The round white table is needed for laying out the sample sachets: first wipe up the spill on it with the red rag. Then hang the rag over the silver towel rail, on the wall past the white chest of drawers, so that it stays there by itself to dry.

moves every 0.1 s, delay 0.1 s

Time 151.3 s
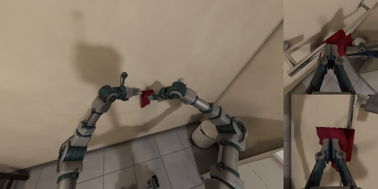C545 R515619360443572540467435569004e609611301 L496601364557548567582478447000e424625279 E483544

R494519515494489503500 L529509523
R495508509497494502500 L524507518
L518506512
L509502505
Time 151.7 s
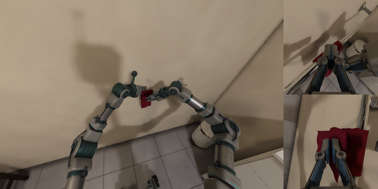C545 R514625364437572530462438569004e607615302 L507605372557548567582477447000e435622282 E483544

L502499500
hold
hold
hold
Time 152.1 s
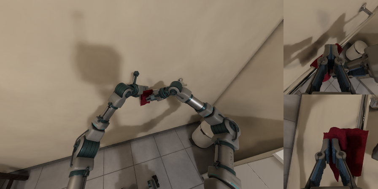C545 R514625364437572530462438569004e607615302 L508606373556547568582478447000e436623282 E483544

hold
L499498498500501500500
hold
R499497499
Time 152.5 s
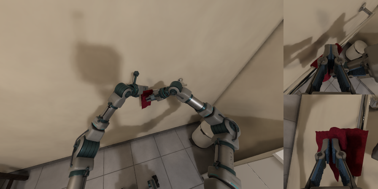C545 R514625364437572530462438569004e607615302 L508606373557547567582478447000e436622282 E483544

hold
R499498498
L499498498
hold
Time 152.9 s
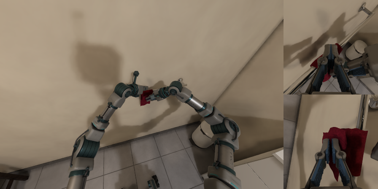C545 R513625364437572530462438569004e607615302 L508606373557547567582478447000e436622282 E483544

hold
hold
hold
hold
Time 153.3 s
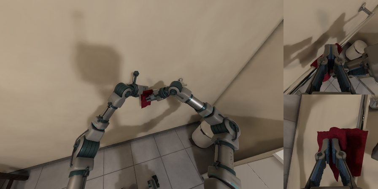C545 R513625364437572530462438569004e607615302 L508605373557547567582478447000e436622282 E483544

hold
hold
hold
L499499498
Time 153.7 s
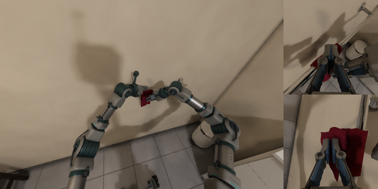C545 R514625364437572530462438569004e607615302 L508605373557547567582478447000e436622282 E483544

L499501498
L499503498
L500504498
L500505498
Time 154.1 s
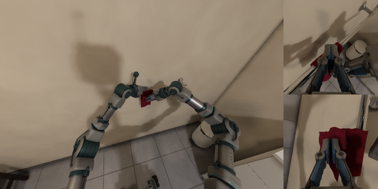C545 R514625364437572530462438569004e607615302 L508607373557547567582478447000e436624282 E483544

L500504498
L499504498
L499504498
L499504498
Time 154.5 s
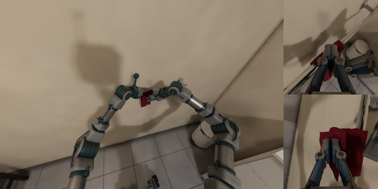C545 R513625364437572530462438569004e607615302 L508609373557547567582478447000e435625282 E483544

L499498498
hold
hold
hold
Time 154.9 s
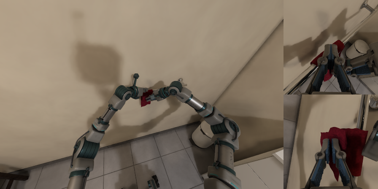C545 R513625364437572530462438569004e607615302 L508609373557547567582478447000e435625282 E483544

hold
hold
L500500499
R500498498500500500536 L500501499
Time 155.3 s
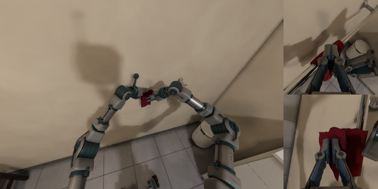C545 R513625364437572530462438569004e607615302 L508610373557547567582478447000e435625282 E483544

R500498497
R502498494
R507497486
R512496476
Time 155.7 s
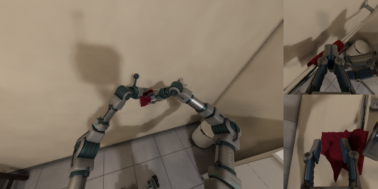C545 R514625362437572530462438569040e608615302 L508610373557547567582478447000e435626282 E483544

R517495467
R521494461
R522494460
R521494461
